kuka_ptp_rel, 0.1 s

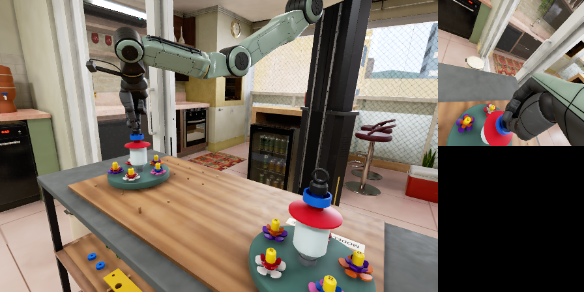R joints -13 51 48 -37 -108 99, 758 33 214, 1 0 -100, -8 -100 0, 0, tips 11 48 146, 27 53 144, 5 70 150, -14 52 67. Torso joints 816. Base. Camera 725 826 345, -33 -91 -26, -94 33 3

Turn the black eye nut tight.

SET_thumb({thumb_x -0.1, thumb_y -2.5, thumb_z -0.9})
SET_index({index_x 0.0, index_y 2.4, index_z -1.0})
SET_middle({middle_x -1.3, middle_y 3.7, middle_z -0.5})
